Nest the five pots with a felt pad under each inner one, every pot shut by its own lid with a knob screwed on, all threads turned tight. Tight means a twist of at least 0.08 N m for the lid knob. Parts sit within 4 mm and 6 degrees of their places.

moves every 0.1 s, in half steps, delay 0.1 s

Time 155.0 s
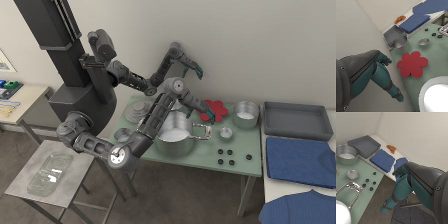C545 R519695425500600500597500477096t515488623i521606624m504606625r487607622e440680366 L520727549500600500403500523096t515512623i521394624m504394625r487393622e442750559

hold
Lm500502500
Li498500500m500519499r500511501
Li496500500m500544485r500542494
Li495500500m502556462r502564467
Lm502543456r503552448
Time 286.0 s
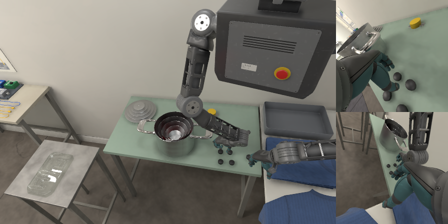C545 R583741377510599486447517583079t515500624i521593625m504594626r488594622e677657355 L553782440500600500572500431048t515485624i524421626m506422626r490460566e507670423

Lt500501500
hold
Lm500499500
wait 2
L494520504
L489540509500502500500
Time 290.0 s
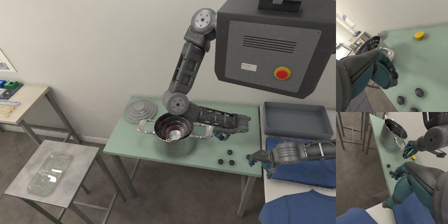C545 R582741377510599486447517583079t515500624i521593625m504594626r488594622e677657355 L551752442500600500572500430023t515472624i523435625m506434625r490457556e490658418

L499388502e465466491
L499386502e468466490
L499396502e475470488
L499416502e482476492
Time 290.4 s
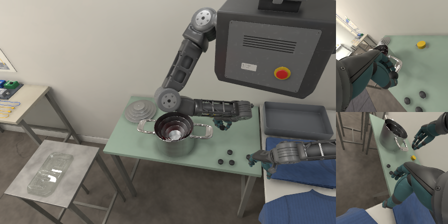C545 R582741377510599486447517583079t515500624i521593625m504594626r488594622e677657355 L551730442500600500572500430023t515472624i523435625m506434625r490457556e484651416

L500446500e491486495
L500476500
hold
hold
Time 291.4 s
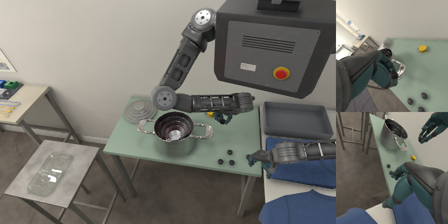C545 R580741378510599486447517583079t515500624i521593625m504594626r488594622e673657356 L548723443500600500572500430023t515472624i523435625m506434625r490457556e478649417

B486550500
B484559501
B483564501
B482566501
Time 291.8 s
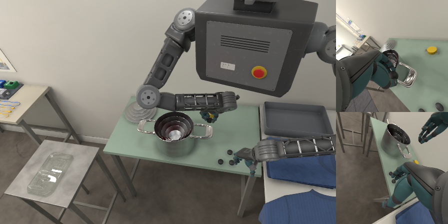C545 R559741383510599486446517583079t515500624i521593625m504594626r488594622e650657362 L527723448500600500572500430023t515472624i523435625m506434625r490457556e455650422

B483564500
B485559500
B486550500
B489539501
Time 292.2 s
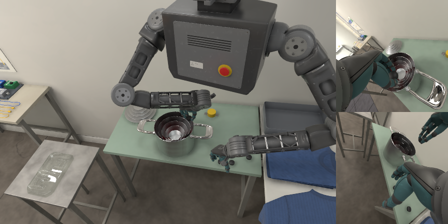C545 R534741390510599486446517583079t515500624i521593625m504594626r488594622e626657368 L502723455500600500572500430023t515472624i523435625m506434625r490457556e431649428

B493527500
B497513500
Lt501477493
hold
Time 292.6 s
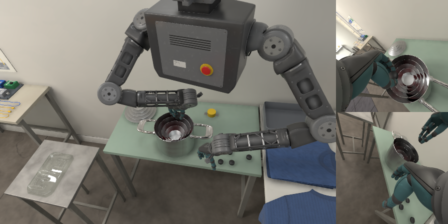C545 R524741392510599486446517583079t515500624i521593625m504594626r488594622e619657370 L492723457500600500572500430023t515472624i523435625m506434625r490457556e424649430

hold
hold
hold
hold
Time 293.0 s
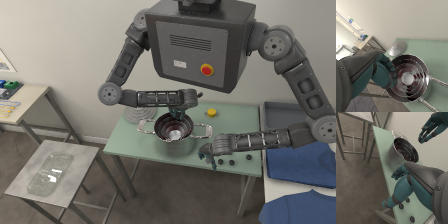C545 R525741392510599486446517583079t515500624i521593625m504594626r488594622e619657370 L493723457500600500572500430023t513473624i523435625m506434625r490457556e424649430

R500502500 L500502500
R500514500e500514500 L500514500e500514500
R500532500e500532500 L500532500e500532500
R500548500e500546500 L500548500e500546500
R500554500e497548501 L500554500e502548501
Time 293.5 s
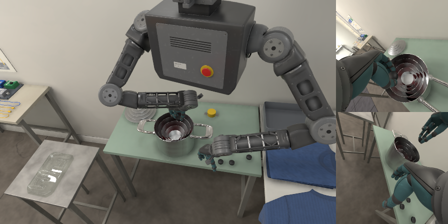C545 R525745392510599486446517583079t515500624i521593625m504594626r488594622e619662370 L493727457500600500572500430023t513473624i523435625m506434625r490457556e424655430

R500552500e497546501 L500552500e502546501
R499546502e499544502 L500546500t504476492e500544500
R500534500e503542499 L500534500e498540499
R500518500e503530497 L500518500e496530499
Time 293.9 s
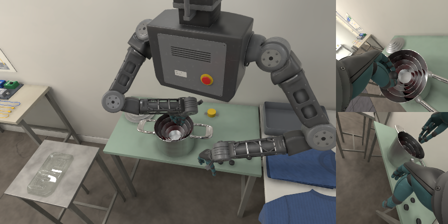C545 R525755392510599486446517583079t515500624i521593625m504594626r488594622e619671370 L493737457500600500572500430023t514473624i523435625m506434625r490457556e424664430

hold
hold
hold
R500502500
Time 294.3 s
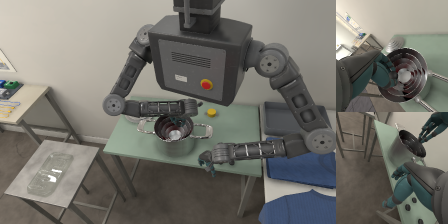C545 R525756392510599486446517583079t515500624i521593625m504594626r488594622e619673370 L493739457500600500572500430023t514473624i523435625m506434625r490457556e424665430

hold
L493502510500494500500
L473504531500482500500
L452506558500466500500
L431510583500450500500
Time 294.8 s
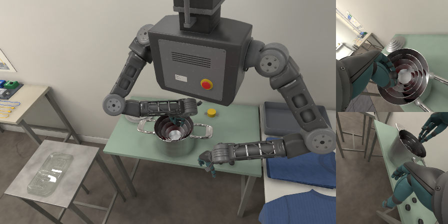C545 R525756392510599486446517583079t515500624i521593625m504594626r488594622e619673370 L489739461500600500577500436023t514473624i523435625m506434625r490457556e423664430

L420512598499442502500e495496503
L414510605499438502500e502502501
L414510605499438502500e513512500
L415510603502438501500e526524498
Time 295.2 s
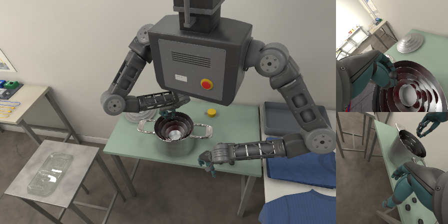C545 R525756392510599486446517583079t515500624i521593625m504594626r488594622e619673370 L473741480500600499596499472023t514473624i523435625m506434625r490457556e423664430

L414512605501438503500e536538505
L414512605501438503500e544552518
L414514605499438502500e548562534
L415520603500440500500e528562564
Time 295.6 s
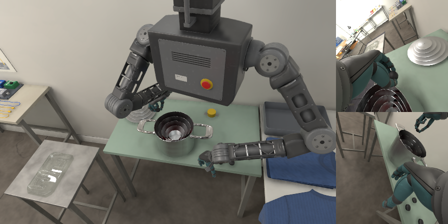C545 R525756392510599486446517583079t515500624i521593625m504594626r488594622e619673370 L456743500500600500599500515023t514473624i523435625m506434625r490457556e431674433

L416528603501440503500e519558584
L417540602501442503500e525556592
L421552596499444502500e537556594
L424562593500446500500e539550601
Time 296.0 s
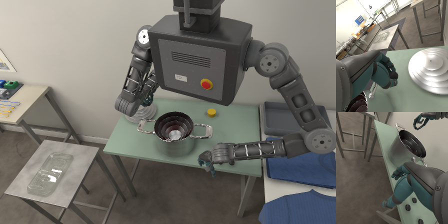C545 R525756392510599486446517583079t515500624i521593625m504594626r488594622e619673370 L439750521501600500584500554023t514473624i523435625m506434625r490457556e436685451

L424564593501446503500e545544609
L425566589501448503500
L436564576499454502500
L453558554501468503500
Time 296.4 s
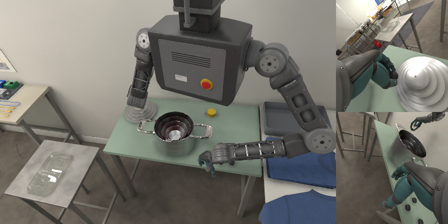C545 R525756392510599486446517583079t515500624i521593625m504594626r488594622e619673370 L424763539501600500558500581023t514473624i523435625m506434625r490457556e444692474

L474544529501482503500
L489526507
L497508501
hold
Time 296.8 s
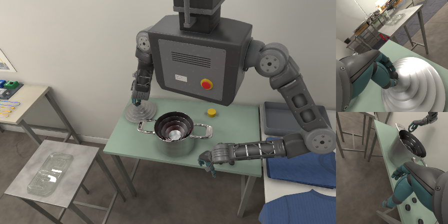C545 R525756392510599486446517583079t515500624i521593625m504594626r488594622e619673370 L419770544500600500548500588023t514473624i523435625m506434625r490457556e445692482

hold
hold
hold
hold
L497506503
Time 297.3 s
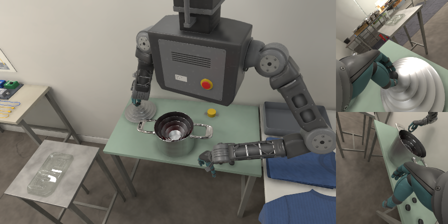C545 R525756392510599486446517583079t515500624i521593625m504594626r488594622e619673370 L419770544500600500548500587023t514473624i523435625m506434625r490457556e445692482

L494510504
L494512504
L497508501
L500508500
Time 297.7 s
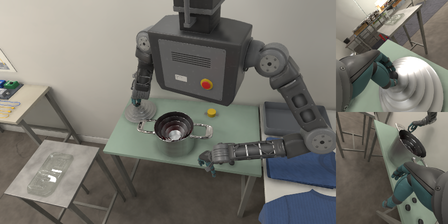C545 R525756392510599486446517583079t515500624i521593625m504594626r488594622e619673370 L418772545500600500549500587023t514473624i523435625m506434625r490457556e445692483

L500508500
L500510500
L500512500
L501512498
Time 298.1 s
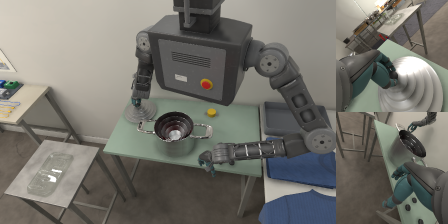C545 R525757392510599486446517583079t515500624i521593625m504594626r488594622e619673370 L418773545500600500548500587023t514473624i523435625m505434624r490457556e446692484

hold
hold
hold
hold
L501506498498550499500t504475491i498514496m500513495
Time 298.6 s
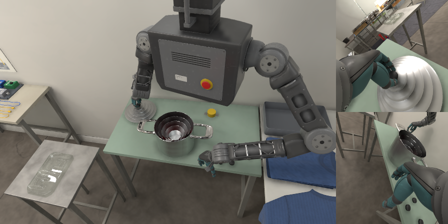C545 R525757392510599486446517583079t515500624i521593625m504594626r488594622e619673370 L418774545500600501549500587023t514472624i524435625m505434625r490457556e446692484

L503508499498600499500e447484435
L504508493498628499500e424470417
L504506493498630499500i498515495e412456419
L506506494498632499500t502475491e405442430
